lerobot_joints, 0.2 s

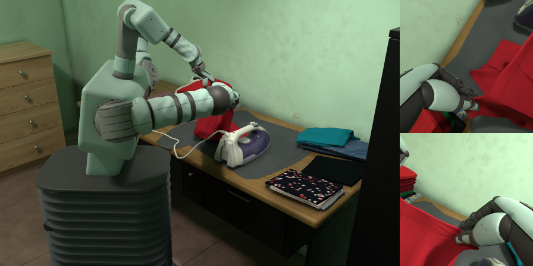R joints 111 -3 -90 68 -149 34 -90, 428 357 173, -6 52 -85, 73 61 32, 0, tips 12 36 105, 19 44 106, 3 41 105. L joints 48 139 -69 127 110 -33 47, 327 504 175, -16 -14 -98, -88 -42 21, 0, tips 13 -35 106, 20 -44 106, 4 -36 104. Torso joints 183. Camera 331 -1213 788, -2 91 -42, 100 2 -1
{"right_j1.pos": 111.0, "right_j2.pos": -2.8, "right_j3.pos": -89.9, "right_j4.pos": 68.5, "right_j5.pos": -148.6, "right_j6.pos": 34.0, "right_j7.pos": -89.9, "right_grip.pos": 0, "right_thumb_x.pos": 12.1, "right_thumb_y.pos": 35.8, "right_thumb_z.pos": 105.2, "right_index_x.pos": 18.5, "right_index_y.pos": 44.3, "right_index_z.pos": 106.2, "right_middle_x.pos": 3.4, "right_middle_y.pos": 40.8, "right_middle_z.pos": 104.5, "left_j1.pos": 47.6, "left_j2.pos": 139.1, "left_j3.pos": -69.0, "left_j4.pos": 127.0, "left_j5.pos": 109.8, "left_j6.pos": -33.4, "left_j7.pos": 46.7, "left_grip.pos": 0, "left_thumb_x.pos": 13.2, "left_thumb_y.pos": -34.7, "left_thumb_z.pos": 105.7, "left_index_x.pos": 19.6, "left_index_y.pos": -44.2, "left_index_z.pos": 106.2, "left_middle_x.pos": 3.8, "left_middle_y.pos": -35.6, "left_middle_z.pos": 103.9, "t1.pos": 183.3}

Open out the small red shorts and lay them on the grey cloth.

{"right_j1.pos": 106.4, "right_j2.pos": -5.2, "right_j3.pos": -88.6, "right_j4.pos": 64.4, "right_j5.pos": -155.7, "right_j6.pos": 32.0, "right_j7.pos": -89.2, "right_grip.pos": 0, "right_thumb_x.pos": 19.6, "right_thumb_y.pos": 79.8, "right_thumb_z.pos": 74.1, "right_index_x.pos": 13.6, "right_index_y.pos": 12.1, "right_index_z.pos": 86.1, "right_middle_x.pos": 4.4, "right_middle_y.pos": 28.2, "right_middle_z.pos": 96.2, "left_j1.pos": 48.4, "left_j2.pos": 136.7, "left_j3.pos": -72.7, "left_j4.pos": 124.9, "left_j5.pos": 109.1, "left_j6.pos": -29.0, "left_j7.pos": 42.9, "left_grip.pos": 0, "left_thumb_x.pos": 20.3, "left_thumb_y.pos": -81.2, "left_thumb_z.pos": 74.4, "left_index_x.pos": 12.1, "left_index_y.pos": -11.3, "left_index_z.pos": 84.9, "left_middle_x.pos": 5.1, "left_middle_y.pos": -23.3, "left_middle_z.pos": 95.3, "t1.pos": 182.5}
